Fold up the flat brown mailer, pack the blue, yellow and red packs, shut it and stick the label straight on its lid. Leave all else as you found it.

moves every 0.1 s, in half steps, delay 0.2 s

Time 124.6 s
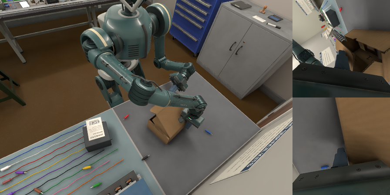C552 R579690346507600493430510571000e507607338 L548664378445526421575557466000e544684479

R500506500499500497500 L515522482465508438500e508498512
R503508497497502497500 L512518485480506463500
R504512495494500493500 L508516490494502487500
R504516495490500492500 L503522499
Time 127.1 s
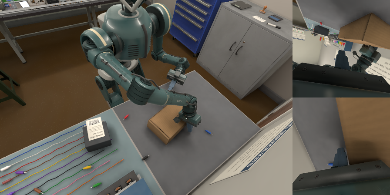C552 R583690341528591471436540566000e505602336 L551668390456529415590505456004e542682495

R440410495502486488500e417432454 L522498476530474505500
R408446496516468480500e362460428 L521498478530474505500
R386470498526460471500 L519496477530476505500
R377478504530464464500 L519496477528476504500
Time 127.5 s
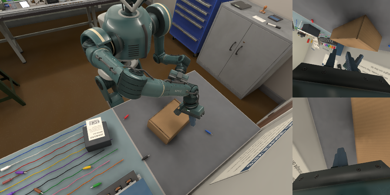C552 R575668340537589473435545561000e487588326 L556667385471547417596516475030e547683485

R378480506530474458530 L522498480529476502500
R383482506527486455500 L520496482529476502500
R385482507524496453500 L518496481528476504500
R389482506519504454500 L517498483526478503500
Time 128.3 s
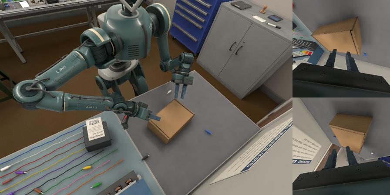C552 R525659342586551507457564564030e403610335 L564665377494578438596522519030e557677458

R411506476483516477500 L517494483528478504500e556456457
R400510476476518483500e443454586 L519494484528478504500e560450458
R385510481473520488500e448448596 L517494483528476504500e576436468
R372510495472522494500e453442611 L517494483528476504500e588420475
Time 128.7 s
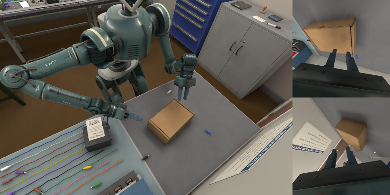C552 R506659338594532492479577560030e386606356 L568664373502589455591518538030e567668447

R364510512473522503500e465434619 L518492485528476504500e580412474
R360504527474520507500e481420621 L516492485528476504500e562414470
R361496542472520511500e507398592 L514492484528476504500e545416465
R366498540469514514500e524398539 L514494486524478505500e528430470
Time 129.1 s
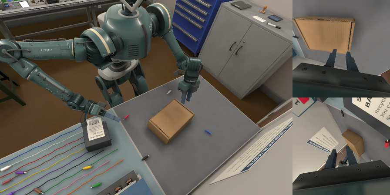C552 R477661338592526470490589545030e379591381 L571663369506597476582509557030e584650441

R374504528466506517500e529426491 L512494490518484502500e515448476
R396512515467498514500e521462465 L507496494510490502500e506470485
R423514508472494511500e514490456
R454512502483494506500e508500462
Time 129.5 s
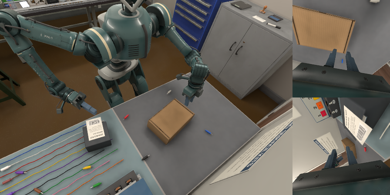C552 R449661346585527455482595524030e384574384 L574662367507600494572500569030e588638435

R477508500492496504500e503502474
Re501502485
R497504501
R500502500500500500500
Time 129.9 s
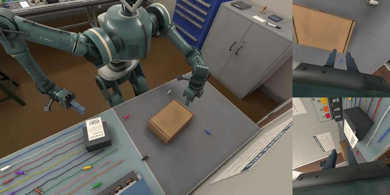C552 R440663347586526455477597512030e385574378 L574661367506600494571500570030e588638435

R500500500
R500500500500500500492
R500504500499500497500
R500510500498500495500
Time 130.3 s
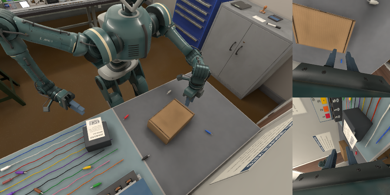C552 R440663347586526455477597512025e385574378 L574661367506600494572500570030e588638435

R497516501496500492500
R497516501496500492500
R498514499496500492500
R499510497496496494500e507522453
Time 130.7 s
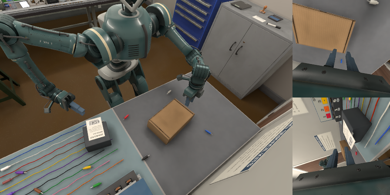C552 R440666347587521455482598509022e383580377 L574661367506600494572500570030e588638436

R499506497496494494500e542522375
R500514500496500492500e569550329
R502538501495504485500e569606348
R503554499489504477500e560648388
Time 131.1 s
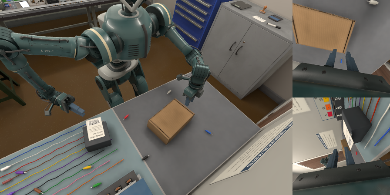C552 R439669347589515456486599506022e390587354 L574662367506600494572500570030e588639435

R514546492489502479500
R529528485493502489500
R531510486
R523504489501500498500
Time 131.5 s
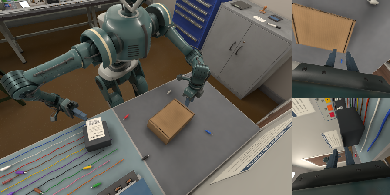C552 R442678345589501454499600500022e399609339 L574661366506600494572500570030e588638435

R511502493
R505500498500500500500
hold
R500500500500500500478
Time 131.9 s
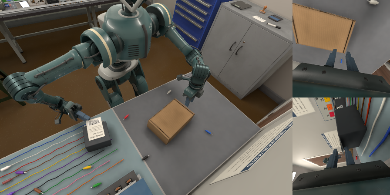C552 R445678343589500454500600500022e400610339 L574662367506600494572500570030e588639435

hold
hold
hold
hold
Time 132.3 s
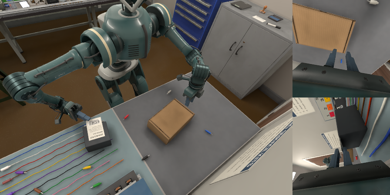C552 R445678343589500454500600500004e400609339 L574661367506600494572500570030e588639435

hold
hold
hold
hold
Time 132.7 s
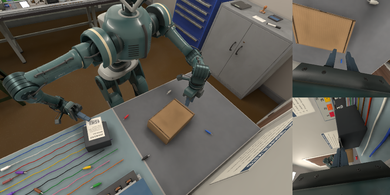C552 R445678343589500454500600500000e400609339 L574661367506600494572500570030e588639435

hold
R500496500
R500490500
R500480500e497478503 Le500500500
R500466500e496462505
R504430501e493424514
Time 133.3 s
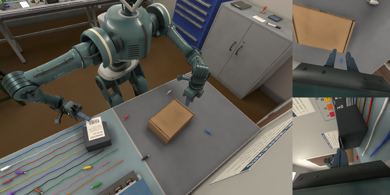C552 R445677343589500454500600500000e399607339 L574661367506600494572500570030e588639435

R515402501500498500500e492390529
R553418507500494500500
R591452512500490500500
R614484514498486499500
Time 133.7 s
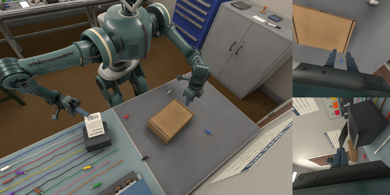C552 R447663343589500454499600500000e398593343 L574662367506600494572500570030e588639435

R620502515498484499500
R622510515500484500500
R624512516500486500500
R626512517500486500500
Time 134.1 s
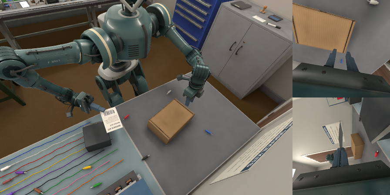C552 R473658346593500464500600499000e398591343 L574661367506600494572500570030e588639435

R625512518500484500500
R625512520500484500500
R627514521502486501500
R628514524502486501500
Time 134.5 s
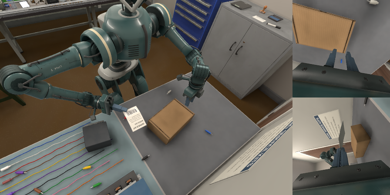C552 R500660350597500475500600499000e402609337 L574661367506600494572500570030e588639435

R627512525499486502500
R628512528499486502500e590590469
R623516526500486500500e600576471
R596524523500488500500e588558481
